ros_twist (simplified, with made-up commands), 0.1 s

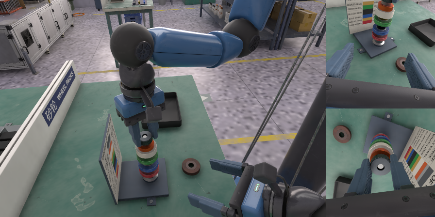R 515 -157 179, 0 0 -100, 100 7 0, 35. L 444 -8 130, 40 -85 -35, -90 -43 0, 93. Camera 634 171 531, -36 -70 -62, -87 49 -4

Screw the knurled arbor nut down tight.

right_twist: {linear: {x: 0.000, y: 0.000, z: 0.000}, angular: {x: 0.00, y: 0.00, z: -1.13}}
right_gripper: {position: 0.000}
left_twist: {linear: {x: 0.000, y: 0.000, z: 0.000}, angular: {x: 0.00, y: 0.00, z: 0.00}}
left_gripper: {position: 0.093}
